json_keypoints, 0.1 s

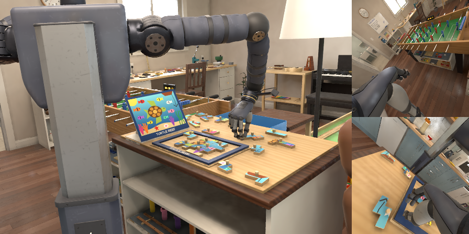R 202 -567 76, 1 1 -100, -56 83 0, 18, tips 15 30 125, 24 63 125, 6 64 126, -9 41 66, -21 39 59. L 540 219 388, 0 0 -100, -100 0 0, 96, tips 15 12 123, 21 -106 124, 4 -106 125, -13 -107 122, -28 -104 102. Base. Camera -908 -139 473, 96 -14 -25, -16 -99 -5
{"right": {"points": [200.9, -568.3, 196.4, 212.6, -583.1, 76.4, 191.3, -551.6, 76.4], "thumb": [14.8, 30.4, 124.6], "index": [24.3, 63.1, 125.3], "middle": [6.3, 63.8, 125.6], "ring": [-9.4, 40.6, 66.0], "little": [-21.3, 39.4, 59.2]}, "left": {"points": [539.6, 218.7, 507.6, 481.6, 218.7, 387.6, 597.6, 218.6, 387.6], "thumb": [15.1, 12.0, 123.1], "index": [21.1, -105.7, 124.2], "middle": [4.0, -106.2, 125.3], "ring": [-12.5, -106.9, 121.5], "little": [-28.1, -104.4, 102.2]}, "base": [0.0, 0.0, 0.000]}

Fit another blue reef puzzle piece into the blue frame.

{"right": {"points": [186.3, -601.6, 186.2, 197.0, -617.6, 66.3, 176.5, -585.7, 66.2], "thumb": [14.9, 30.1, 124.6], "index": [23.3, 63.1, 125.3], "ring": [-9.4, 40.7, 66.2], "little": [-21.1, 39.5, 59.2]}, "left": {"points": [540.0, 218.9, 507.3, 482.0, 218.9, 387.4, 598.0, 218.9, 387.3]}}
